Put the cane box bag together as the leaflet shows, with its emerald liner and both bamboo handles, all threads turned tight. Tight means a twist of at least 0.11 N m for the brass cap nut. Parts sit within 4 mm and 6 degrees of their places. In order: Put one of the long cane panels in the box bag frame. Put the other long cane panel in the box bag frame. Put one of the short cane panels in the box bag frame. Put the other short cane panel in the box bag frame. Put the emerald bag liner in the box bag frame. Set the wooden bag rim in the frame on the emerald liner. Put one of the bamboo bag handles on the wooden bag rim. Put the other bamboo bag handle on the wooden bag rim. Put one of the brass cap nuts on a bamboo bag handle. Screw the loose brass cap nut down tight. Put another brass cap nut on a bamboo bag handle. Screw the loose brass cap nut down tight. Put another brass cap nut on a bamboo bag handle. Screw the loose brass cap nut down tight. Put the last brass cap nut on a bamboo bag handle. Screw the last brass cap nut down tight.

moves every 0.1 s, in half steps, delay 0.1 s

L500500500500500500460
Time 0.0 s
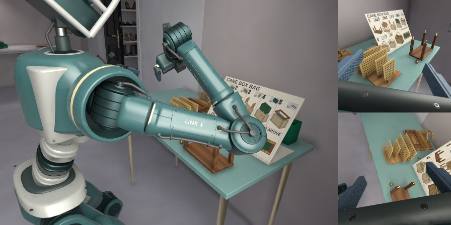C524 R506544443497558581584458534110e547565361 L454572529594515469467521408110e356597497

R504502493499502502500 L504502501501500503460
R513504484498506506500 L509506501500502507460
R529510467495512511500 L519512501503504514460
R546516449493518517500 L529520503504506522460
R556518437490522522500 L538524504506506528460
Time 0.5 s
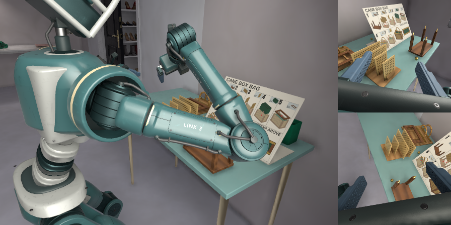C524 R510546437498560580589464529110e546566356 L458575529592522468463519409076e357594499

R560520432489524524500e471512399 L542528506505506532460
R561520430489526524500e463508404 L542528506507506533467
R561520430489526524500e459508413 L542528506507506533500
R560520432490526522500e460516430 L542528506505506532500
R558520435490524522500e467526456 L541528508505508532500
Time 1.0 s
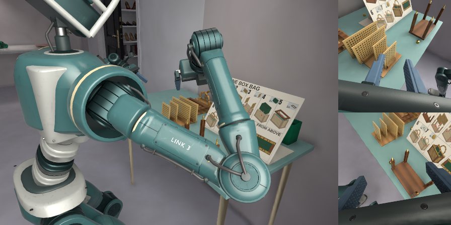C524 R527551418502567574599487509110e538569330 L469582531579550464453511413031e366584512

R547516447492520519500 L539526507505508532500
R530510465494514513500 L537524505506506530500
R518506481496508507500 L529518503506504523500
L519512503503502517500
L511506502502502508500
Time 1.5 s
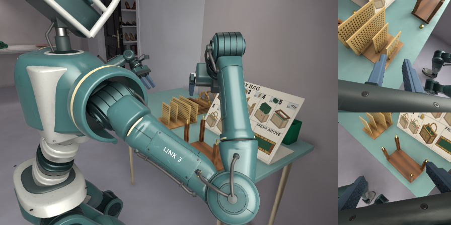C524 R536555408502571571600500496110e532575323 L478588532561570462446502416030e384580519

hold
R500500500 L500500500
hold
hold
B501502496
B502507486
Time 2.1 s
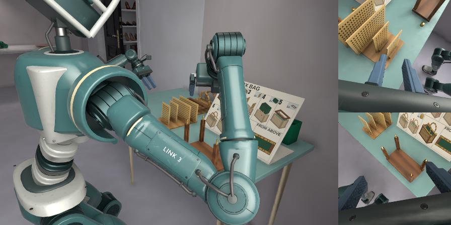C524 R536555408503571570600500496110e532575323 L479589533559572462445501416030e387579519

B504514473
B506521460
B508527450
B509531443
B510532439
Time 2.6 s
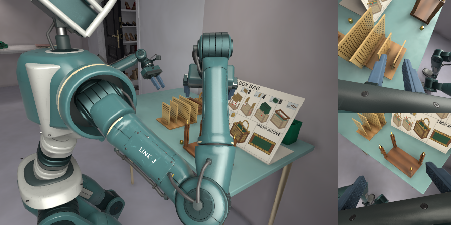C524 R532555402512571570598500482110e519575319 L493589533553572455435501424030e397579531

B511532438
B510531440
B509528445
B507524454
B505518465
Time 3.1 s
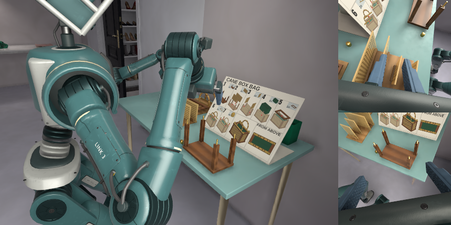C524 R524555394527571565592500461110e493575316 L514589531542572444419501441030e421579550

B503512477
hold
hold
hold
hold
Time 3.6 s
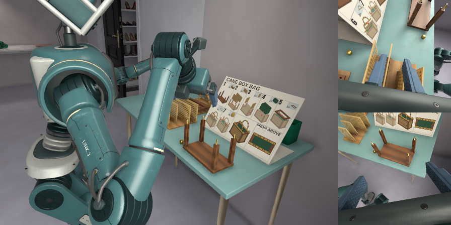C524 R521555392531571563590500456110e484575316 L520589529539572442416501445030e430579554

hold
L502510501
L503522499
L503536499
L504542501
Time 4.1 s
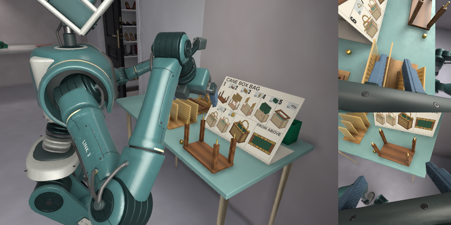C524 R521555392531571563590500456110e484575316 L520592529539572442416501445030e429580554

L504536501
L503524499500502500500
L500514500
L500504500
hold
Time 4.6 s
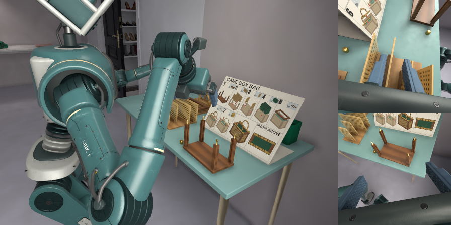C524 R521555392531571563590500456110e484575316 L521599530538572441416501446030e429583553

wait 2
L500510500
L500522500
L500534500499498502500
L500542500
L500544500
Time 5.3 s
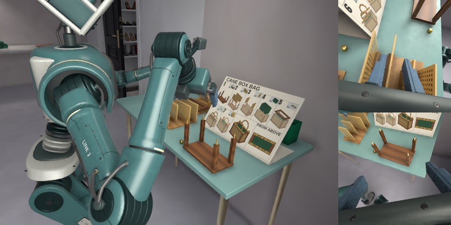C524 R521555392531571563590500456110e484575316 L521603530538572442416500445030e428585552

L500540500
L500530500
L500520500
hold
hold
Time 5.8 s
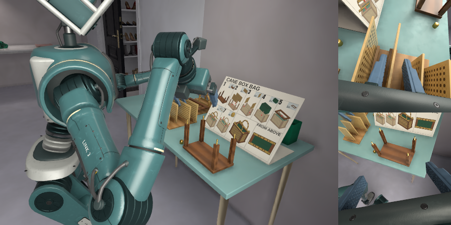C524 R521555392531571563590500456110e484575316 L521612530538572442416500445030e427588551

L500500500500500500470
hold
hold
hold
hold
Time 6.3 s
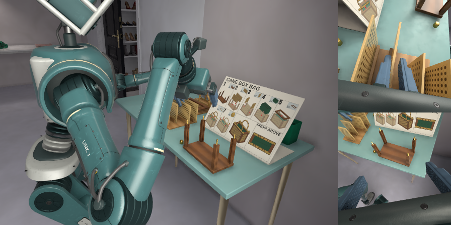C524 R521555392531571563590500456110e484575316 L521613530538572441416500445011e427588551

hold
hold
hold
L500486500
L501472498
L508452491
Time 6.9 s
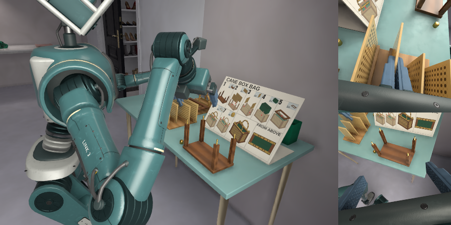C524 R521555392531571563590500456110e484575316 L521612530538572441416500445004e427588551

L518440481
L533436462
L545440446500502500500
L556442437
L559444433
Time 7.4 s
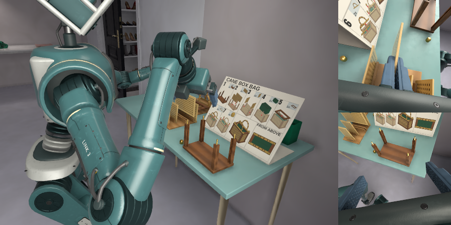C524 R521555392531571563590500456110e484575316 L528597522538572441416500446004e436583550

L560446432
L560446432
L558448431
L554450430501502498500
L545456424
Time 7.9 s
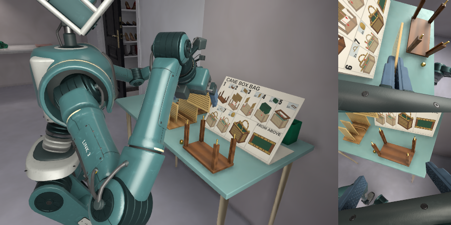C524 R521555392531571563590500456110e484575316 L544582503537572441416499446004e456576540

L535466418
L522478409e535484466
L509486403
L501494397
L498498395
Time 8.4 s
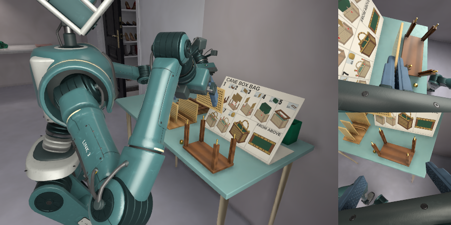C524 R521555392531571563590500456110e484575316 L552574480537572441415500447004e468571530

L498500395500502500500
L497500400
L495500413
L496498430
L497498450
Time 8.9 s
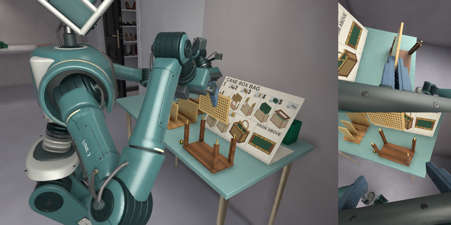C524 R521555392531571563590500456110e484575316 L551574453536572441415500447004e474572518

L498500470
L499500487
hold
hold
L506504499500502500500
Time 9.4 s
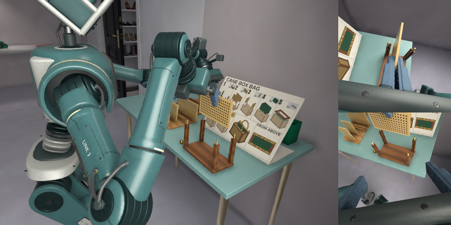C524 R521555392531571563590500456110e484575316 L551573445537572441415500447004e476572514

L511506498
L519508496
L522510496
L519508496
L514506497
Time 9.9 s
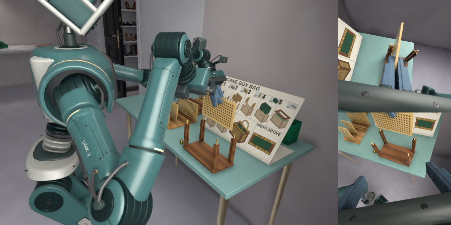C524 R521555392531571563590500456110e484575316 L554575444536572440414500448004e477571512

hold
hold
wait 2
L500502500
L500506500
L500510500
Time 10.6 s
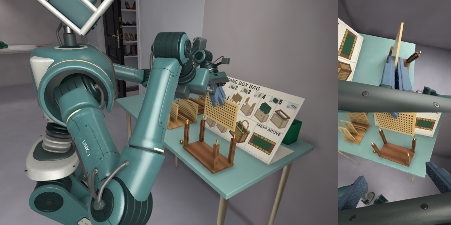C524 R521555392531571563590500456110e484575316 L556576444536572440414500448004e478571510

L500510500
L500510500
L500510500
L500512500
L500510500e498500506
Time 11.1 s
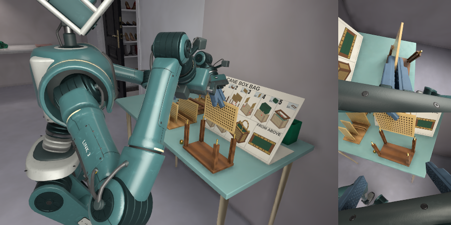C524 R521555392531571563590500456110e484575316 L556579444536572440414500448004e477572510

L500510500
L500508500
L498512499
L500510500
L500510500
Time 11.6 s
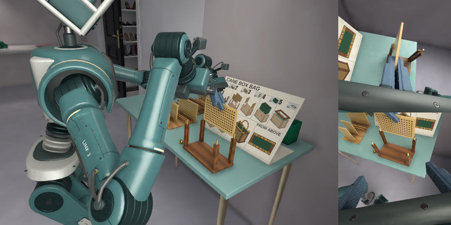C524 R521555392531571563590500456110e484575316 L556582444536572440414500448004e477574511

L500510500
L500512500
L500508500
hold
hold
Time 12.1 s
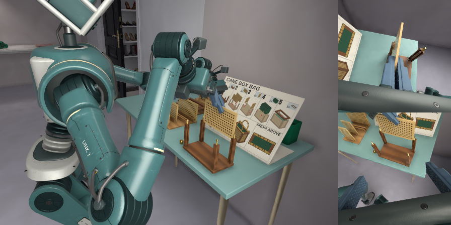C524 R521555392531571563590500456110e484575316 L556585444536572440414500448004e476575511

L500510500
L500522500
L500538500498502499500
L500550500
L500558500
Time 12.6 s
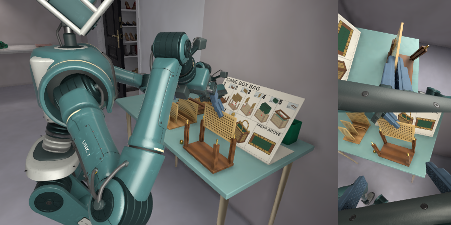C524 R521555392531571563590500456110e484575316 L556591444536571440414500449004e475578511

L500560500
L500558500
L500554500
L500544500
L500534500
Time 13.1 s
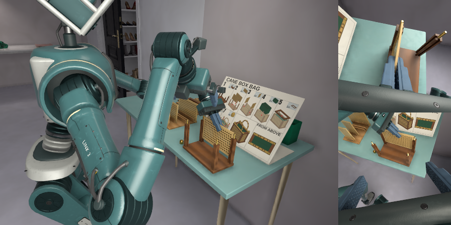C524 R521555392531571563590500456110e484575316 L556606444536571440414500449004e472586510

L498524499
L500514500
L500506500
L500502500501500503517
hold
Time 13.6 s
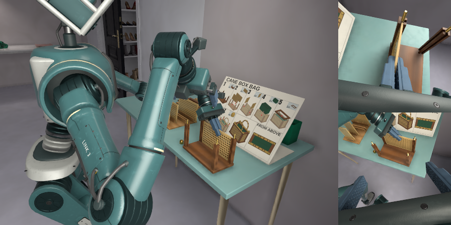C524 R521555392531571563590500456110e484575316 L556610444536571440414500449004e471588510

L500500500500500500500
hold
hold
hold
L500486500
